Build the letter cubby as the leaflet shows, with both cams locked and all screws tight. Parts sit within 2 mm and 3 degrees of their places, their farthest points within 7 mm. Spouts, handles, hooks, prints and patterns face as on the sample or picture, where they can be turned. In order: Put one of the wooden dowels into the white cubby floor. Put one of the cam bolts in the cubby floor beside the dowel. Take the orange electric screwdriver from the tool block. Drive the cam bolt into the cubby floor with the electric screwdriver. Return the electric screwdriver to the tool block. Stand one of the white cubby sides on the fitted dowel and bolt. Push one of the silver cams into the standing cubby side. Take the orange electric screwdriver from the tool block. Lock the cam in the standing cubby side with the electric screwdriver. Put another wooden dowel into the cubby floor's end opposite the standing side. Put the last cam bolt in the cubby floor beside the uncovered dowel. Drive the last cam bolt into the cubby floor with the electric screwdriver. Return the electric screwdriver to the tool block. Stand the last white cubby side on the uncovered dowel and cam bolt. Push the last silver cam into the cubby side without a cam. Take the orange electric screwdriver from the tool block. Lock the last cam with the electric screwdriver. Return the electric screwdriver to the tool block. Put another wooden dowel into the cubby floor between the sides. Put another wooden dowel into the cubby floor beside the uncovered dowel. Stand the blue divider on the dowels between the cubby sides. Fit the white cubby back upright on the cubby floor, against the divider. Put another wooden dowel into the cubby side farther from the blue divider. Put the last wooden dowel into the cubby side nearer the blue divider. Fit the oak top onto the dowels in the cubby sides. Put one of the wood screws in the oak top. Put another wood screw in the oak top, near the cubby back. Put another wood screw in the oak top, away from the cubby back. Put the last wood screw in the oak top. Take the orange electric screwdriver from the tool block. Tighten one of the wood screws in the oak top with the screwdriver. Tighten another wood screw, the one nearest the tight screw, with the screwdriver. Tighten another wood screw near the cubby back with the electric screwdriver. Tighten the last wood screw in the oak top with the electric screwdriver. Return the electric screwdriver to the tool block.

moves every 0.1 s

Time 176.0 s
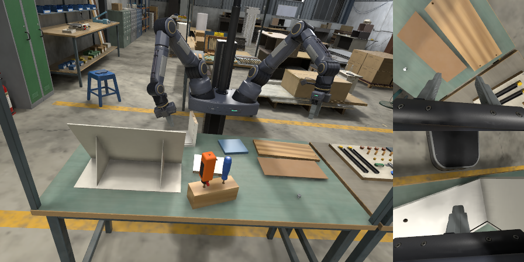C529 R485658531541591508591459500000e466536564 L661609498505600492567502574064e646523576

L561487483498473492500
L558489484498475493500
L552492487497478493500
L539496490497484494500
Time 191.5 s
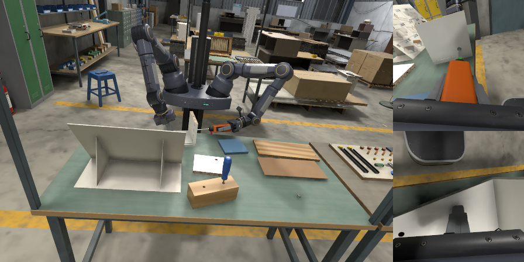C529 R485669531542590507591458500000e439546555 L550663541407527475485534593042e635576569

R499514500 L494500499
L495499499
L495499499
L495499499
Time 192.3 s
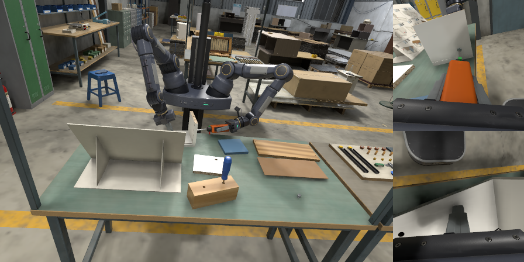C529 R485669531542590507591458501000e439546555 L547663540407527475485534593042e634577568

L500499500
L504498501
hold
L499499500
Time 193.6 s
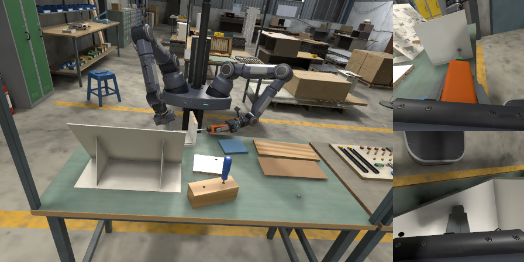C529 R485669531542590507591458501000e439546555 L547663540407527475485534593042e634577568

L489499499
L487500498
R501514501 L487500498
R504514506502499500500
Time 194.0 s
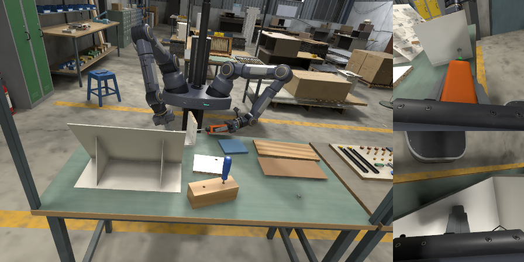C529 R484669529541591505591459501000e439546555 L546663539407527475485533593042e634578567

R505514507
hold
hold
hold
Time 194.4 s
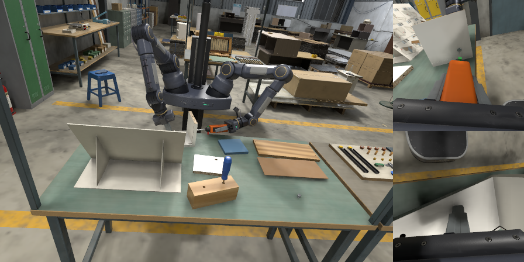C529 R484669529541591505591459501000e439546555 L546663539407527475485533593042e634578567

hold
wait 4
L493499500
L499498500
L504498501
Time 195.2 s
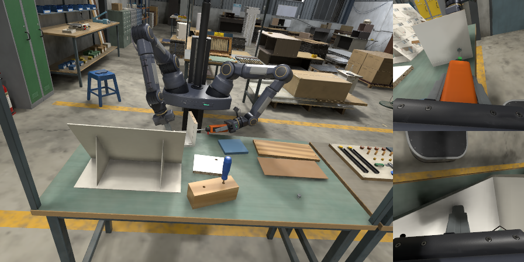C529 R484669529541591505591459501000e439546555 L546663540407527475485533593042e634578567

L505498501
hold
hold
L500500501
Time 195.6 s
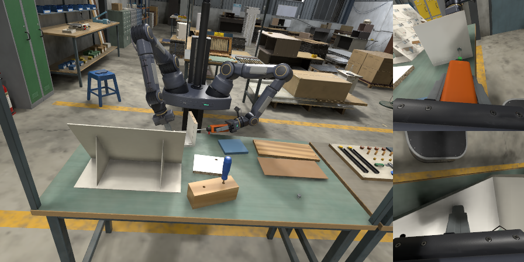C529 R484669529541591505591459501000e439546555 L547663540407527475485534593042e634577567

L501500501
L506499502
L512498503
L514498503
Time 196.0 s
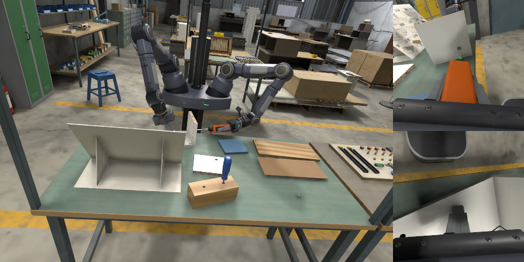C529 R484669529541591505591459501000e439546555 L551663541407527475485534593042e635576569

R505513507 L513498502
R505507507 L508498502
R505502507
R503501505
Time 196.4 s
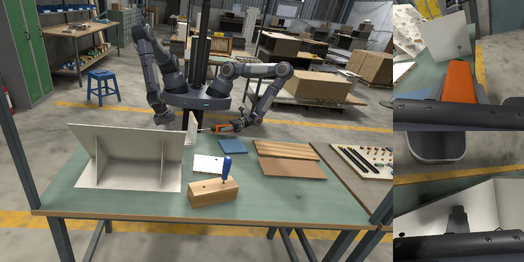C529 R485669530541591507591459501000e440546555 L554662541407527475485534593042e635574570

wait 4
R501501503
hold
L499500500
hold
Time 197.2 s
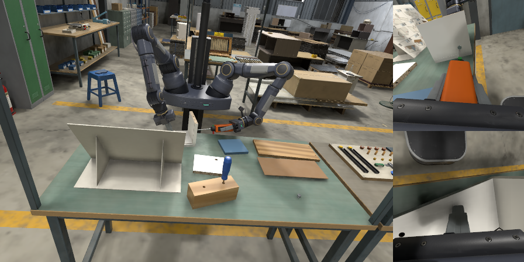C529 R485669530541591507591459501000e440546555 L553662541407527475485534593042e635574570

hold
L500500501
hold
R501495502
R501486502
R496476498500500500522
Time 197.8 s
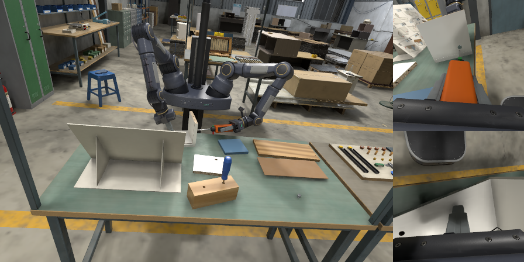C529 R485666530541591507591459500000e440544556 L553663541407527475485534593042e635575570

R489471493
R478473484
R467478474500500501500
R459484469500500505500
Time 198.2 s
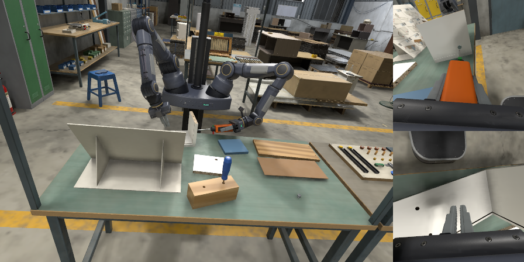C529 R476655523541591507591459501013e438538562 L553663541407527475485534593042e635575570

R454488466498500512500
R453492465497500517500
R452493464497500518500
R453495465497501518500
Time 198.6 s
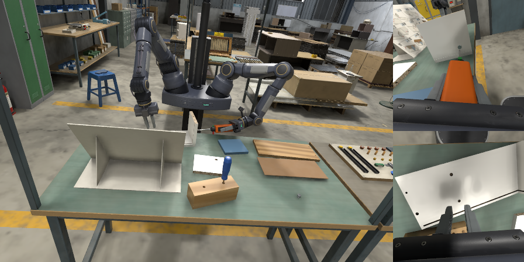C529 R456651507520598504598480502022e443538560 L553663541407527475485534593042e635575570

R452496465496501518500
R452497465497500515500
R455497465498500508500
R460498469499500503500
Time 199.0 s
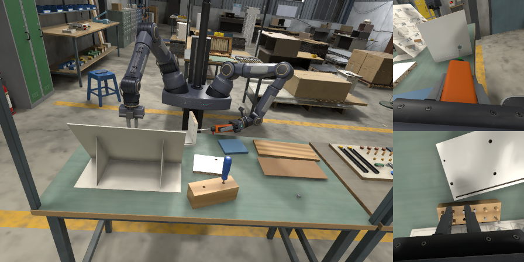C529 R436649491501600500600499501022e445544554 L553663541407527475485534593042e635575570

R468499475
R479499484
R490500494
R498500500
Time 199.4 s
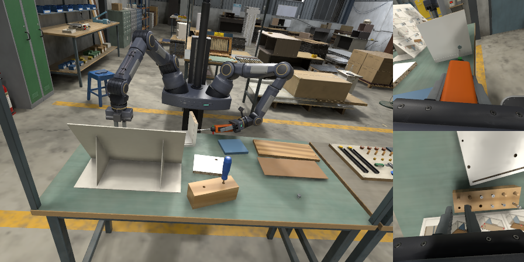C529 R427649483500600500600500501022e442551550 L553663541407527475485534593042e635575570

hold
hold
R500509501
R500519501
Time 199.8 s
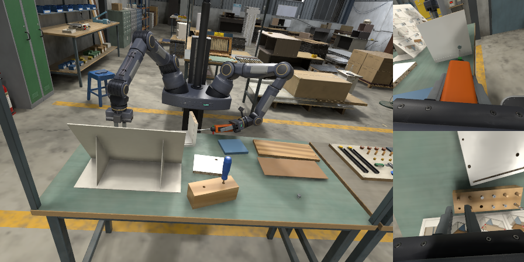C529 R427652483500600499600500502022e442552550 L553663541407527475485534593042e635575570

R500524501
R500523500500500500500
R500519501
R500515501
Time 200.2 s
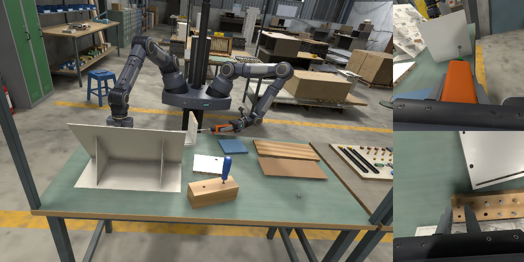C529 R427662483500600500600500502022e441558546 L553663541407527475485534593042e635575570

R500512501
R500509501
R500505501
hold
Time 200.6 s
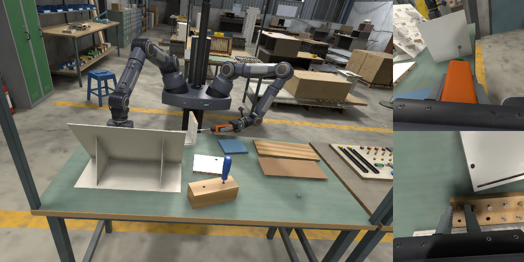C529 R427665483500600500600500502022e441560545 L553663541407527475485534593042e635575570

hold
R500499501500500500478
hold
hold
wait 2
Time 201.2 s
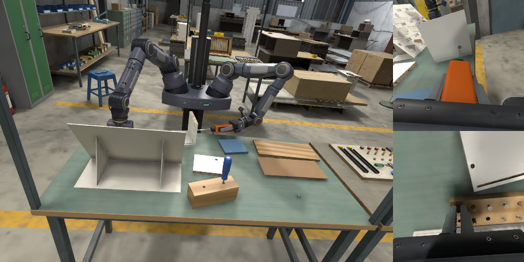C529 R427665483500600500600500502007e441560545 L553663541407527475485534593042e635575570

hold
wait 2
R499487501
R500475502
R503469508
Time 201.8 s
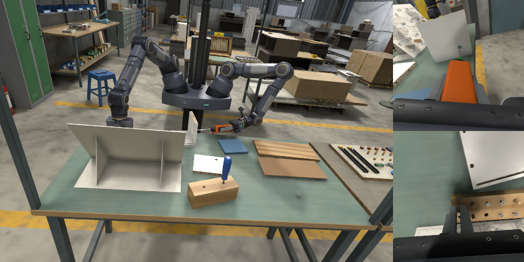C529 R427660483500600500600500502006e441557547 L553663541407527475485534593042e635575570

R507470518
R512475533
R517484544
R516500541
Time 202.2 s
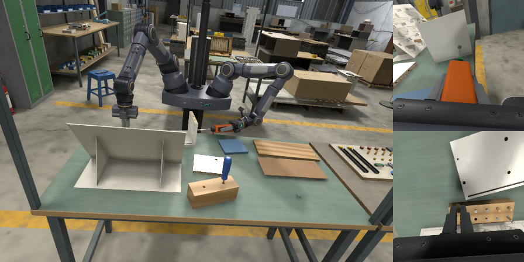C529 R432650496500600499600500502006e443542556 L553663541407527475485534593042e635575570

R512514530
R506522516
R502522506
R500514502
